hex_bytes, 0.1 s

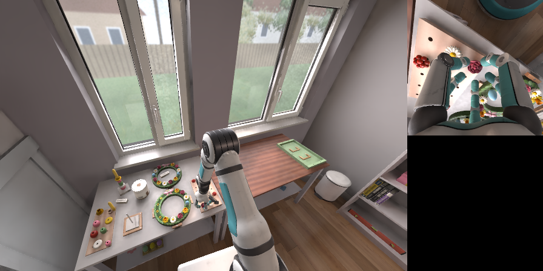R -1 900 483, 0 100 -1, -100 0 2, 44, tips 0 -30 147, 29 -9 146, 18 24 147, -18 24 146, -28 -9 147. Camera 965, 0 58 82, 100 0 0

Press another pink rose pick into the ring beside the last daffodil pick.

8017FE848800800800B88800800800800800800800800800800800800800800800
